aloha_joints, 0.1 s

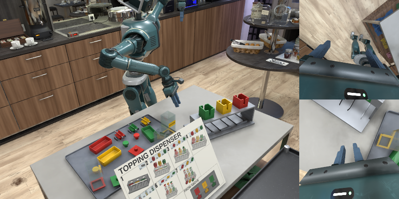R joints 73 107 -95 127 -114 52 39, 329 -460 114, 38 -7 -92, -17 -98 0, 24. L joints 157 64 -117 116 -50 110 -128, 300 291 430, 0 0 -100, 0 -100 0, 110. Torso joints 495. Base. Camera 425 -1632 831, -19 84 -50, 98 18 -6
[2.740, 1.125, -2.035, 2.023, -0.872, 1.915, -2.234, 1.00, 1.281, 1.870, -1.658, 2.225, -1.995, 0.904, 0.682, 0.22, 0.495, 0.000, 0.000, 0.000]

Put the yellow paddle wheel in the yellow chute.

[2.740, 1.124, -2.035, 2.022, -0.873, 1.914, -2.234, 1.00, 1.281, 1.870, -1.658, 2.223, -1.994, 0.905, 0.682, 0.22, 0.495, 0.000, 0.000, -0.004]
